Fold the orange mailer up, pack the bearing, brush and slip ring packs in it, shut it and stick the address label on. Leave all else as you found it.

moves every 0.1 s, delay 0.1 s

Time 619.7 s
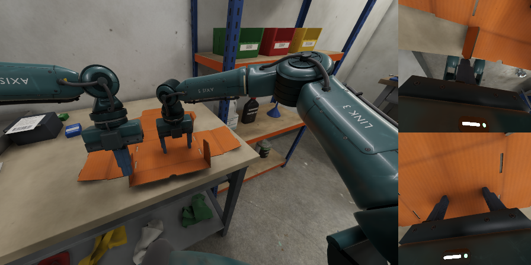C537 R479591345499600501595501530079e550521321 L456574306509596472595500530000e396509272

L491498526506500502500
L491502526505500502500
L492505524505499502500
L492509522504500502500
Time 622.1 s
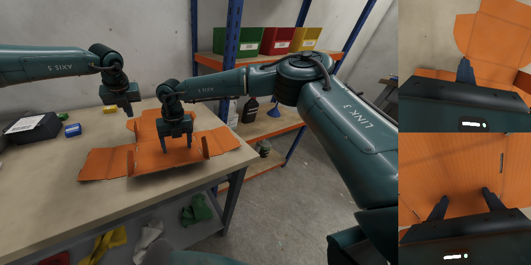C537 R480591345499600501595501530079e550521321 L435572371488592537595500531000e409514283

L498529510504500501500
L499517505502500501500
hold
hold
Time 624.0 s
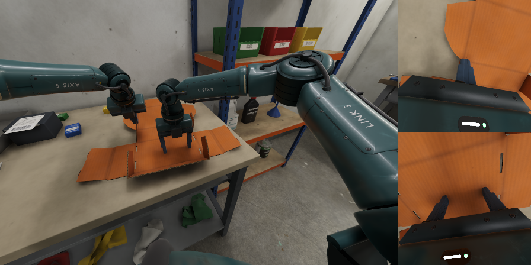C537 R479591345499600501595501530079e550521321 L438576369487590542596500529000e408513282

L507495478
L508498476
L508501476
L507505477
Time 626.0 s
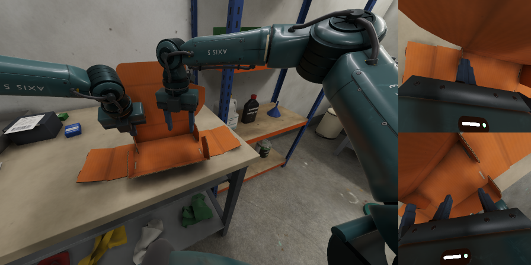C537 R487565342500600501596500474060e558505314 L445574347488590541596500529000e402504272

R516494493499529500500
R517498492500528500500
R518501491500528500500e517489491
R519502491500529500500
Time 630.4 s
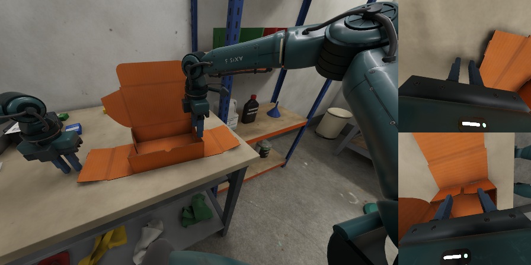C537 R498575352500600501530501405058e562506315 L403591321500600501595500530020e376521252

L507500506
L514497510500499500500
L517489510
L515482508
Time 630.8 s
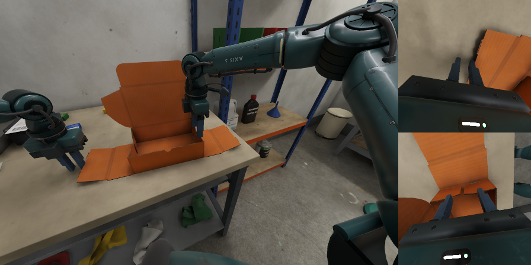C537 R498575352500600501530501405058e562506315 L407588323499600500595501531018e378520255

L521479510500500499500
L527481512
L532487514e515488516
R501518502 L534496514e516491518
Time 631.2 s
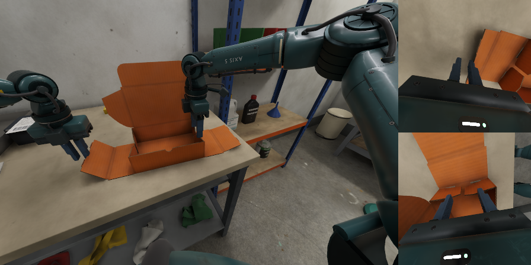C537 R498575352499600501530501405058e562506315 L414579326499600500595501531018e381517258

L530502513e515495518
L525505511e513498516
L512512507
L498518502
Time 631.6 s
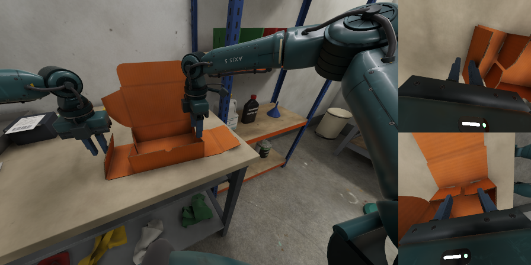C537 R497575352499600501530501405058e562506315 L426580330500600500595500531020e388514266

L487525497
L484528496
L490524499
L499516502
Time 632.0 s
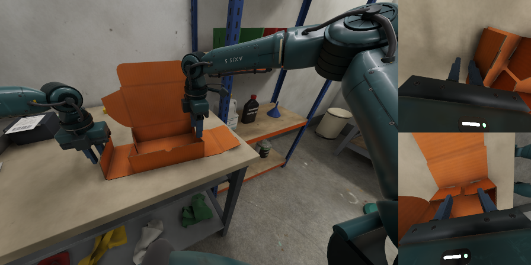C537 R497575352499600501530501405058e562506315 L421589328500600500595500531020e385518264

L505508503
L506503504
L505497504
L505491504
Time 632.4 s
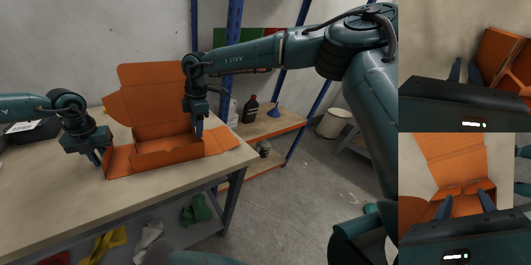C537 R497575352499600501530501405058e562506315 L422591328500600500595500531018e385519265

L507484504
L510480505e506488501
L513478506
L516476507
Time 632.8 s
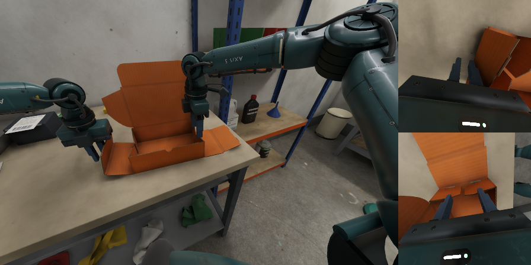C537 R498575352499600501530501405058e562506315 L424584329499600500595501531018e386516265

L518475508
L518474508
L523478510
L528483512500500499514
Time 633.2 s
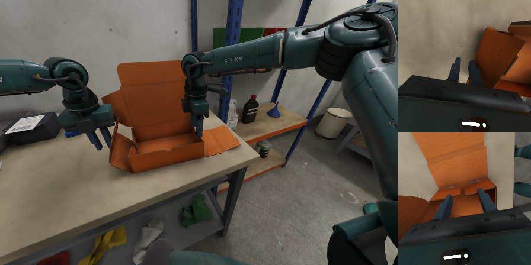C537 R497575352499600501530501405058e562506315 L432573331500600500595500531020e392511268

L529492512
L525500511500500500528e517496513
L518507509e513498510
L511510507501500500513e508500507
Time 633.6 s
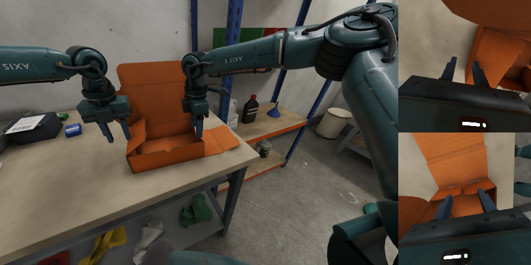C537 R497575352499600501530501405058e562506315 L442571335499600500595501531046e399509274

L506514507507500502500
L501517508513500504488
L500519509516499506500
L501521511517499506481
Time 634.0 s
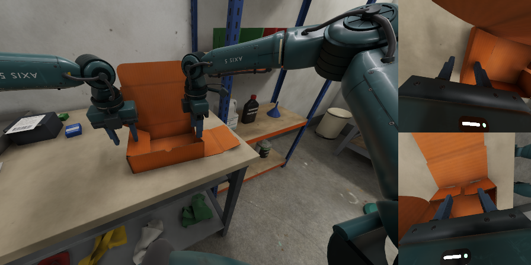C537 R497575352499600501530501405059e562506315 L444576337495599516595500531038e398508273

L501520510517500506500
L497521509517500507490
L495516508517500507500e502494497
L492516508516499507495
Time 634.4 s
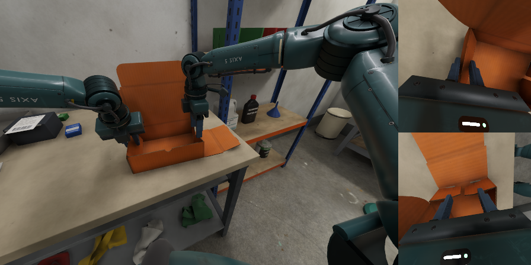C537 R497575352499600500530501405059e562506315 L446580340489592538595499530022e398507272

L490513507516499507500
L490512507515499507490e498505502
L491509505509499505500e496507502
L493507504503499502500
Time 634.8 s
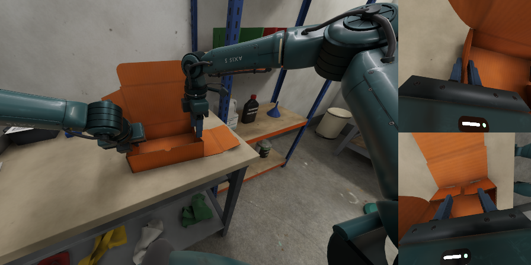C537 R497575352499600500529501404059e562506315 L444582341483579559595499530013e398506271

L493507505
R502517502 L493508505
R502513502 L493512504499499502496
R502509502 L494517504499499502504
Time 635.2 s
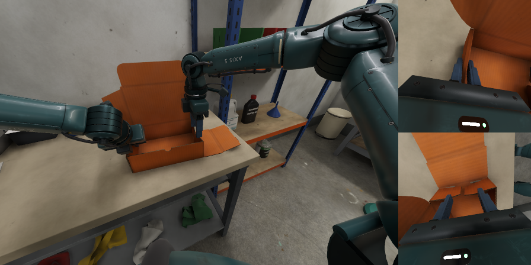C537 R497575352499600500529501404059e562506315 L444582341483579559596499530012e397507271

R502508502 L494522503
L495525503
L496524502499499500500
L496525501
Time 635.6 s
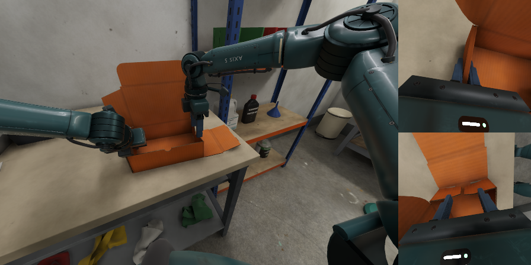C537 R497575352499600501529501404059e562506315 L444586342482578559595500530010e398508272

L496524502
hold
hold
hold
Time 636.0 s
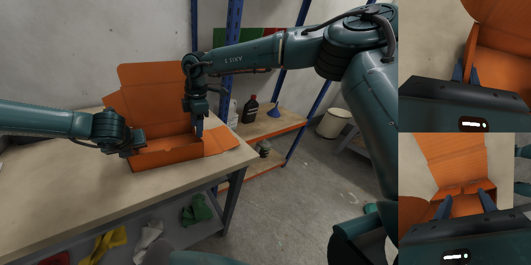C537 R497575352499600501529501404060e562506315 L444587342482580557595499531010e397509273

hold
hold
R502497502
R504487503499498499460
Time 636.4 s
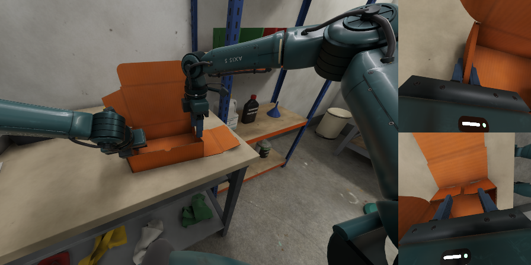C537 R497574352499600501529501404060e562506315 L444587342482580557595499531010e397509273

R509483505500490500500
R516487507500481500500
R521496510499474500500
R523502511499472499500
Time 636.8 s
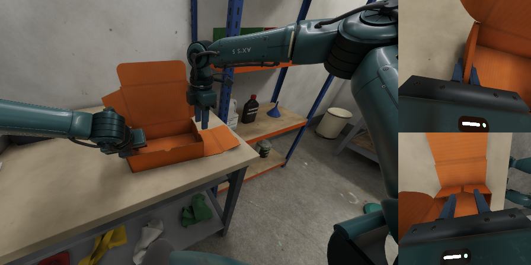C537 R503568354499600500547501412037e565505314 L444587341482580557595499531010e397509273

R525505511500472499500e518505499
R525505511500472500500
R525505511499471500500
R524505511499471500500
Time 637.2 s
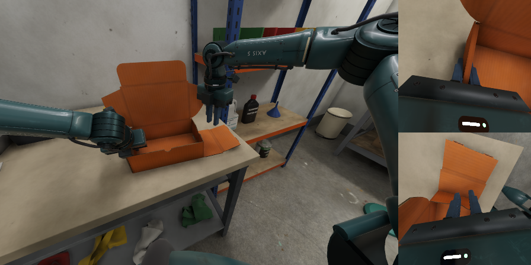C537 R515570358500600500581500442020e575509314 L444587341482580557595499531010e397509273

R524505511499472500500
R525505511499472500500
R525506512500471500500
R524507511500471500500e514506497
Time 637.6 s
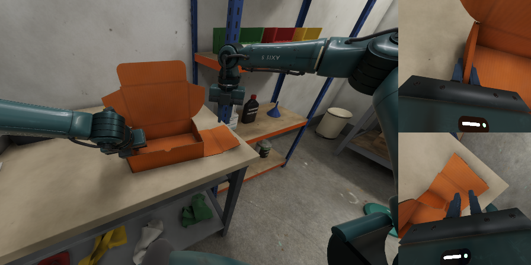C537 R524571361499600500597501474020e581513313 L444587341482580557595499530010e397509273

R525511511500471499500
R527517512500472500500
R527531511499474500500 L496519503
R524540510499478500500
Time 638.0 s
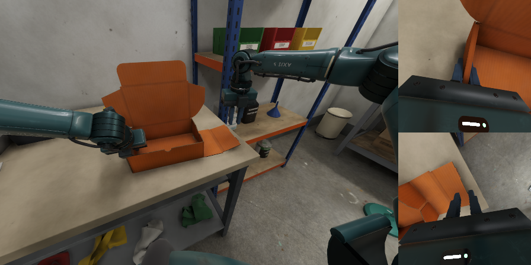C537 R537578366499600500598500520020e589519312 L444587341482580557595499530010e397509273

R514539507500487499500
R506531504
R500518502
R500508502
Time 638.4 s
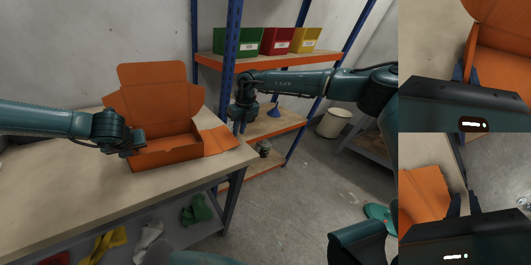C537 R541590367500600500595500531020e591524312 L444587341482580557595499530010e397509273

R499502501499500500500
hold
R499502502
R498502502
R492501501500501500500
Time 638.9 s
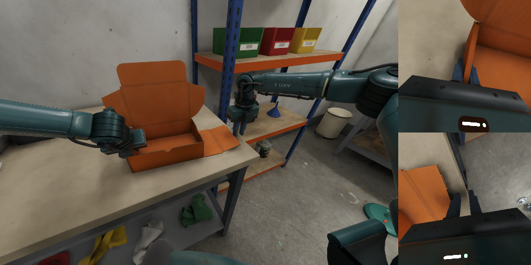C537 R541590367500600500595500531020e591525313 L444587341482580557595499530010e397509273

R485498499e492495503
R483490498e491491502
R483483498e491489501
R477480496
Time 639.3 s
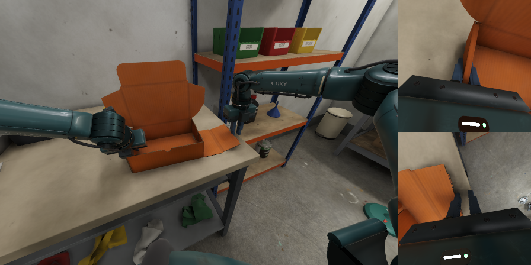C537 R537587366501600500596499530018e588521313 L443587341482580557595499531010e397509273

R471481494
R466487492
R464496492
R468503493
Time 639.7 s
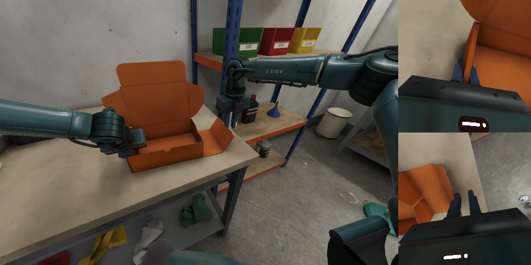C537 R528579364500600501595500530019e584518314 L444587342482580557595499530010e397509273

R474505494
R487512498
R501518502
R512525506e507507500
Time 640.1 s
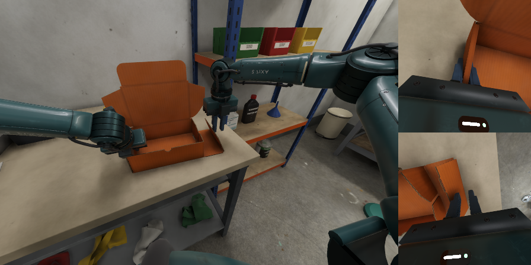C537 R518580361500600500595500530020e578518316 L444587341482580557595499530010e398509273

R516529507
R509525505
R500517501
R494507500
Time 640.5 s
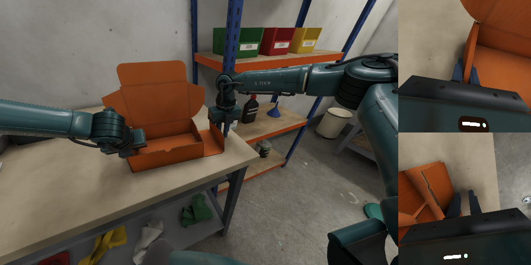C537 R523590362500600500595500530019e581522317 L444587341482580557595499530010e397509273

R493503500
R493498500
R493493500
R492485500
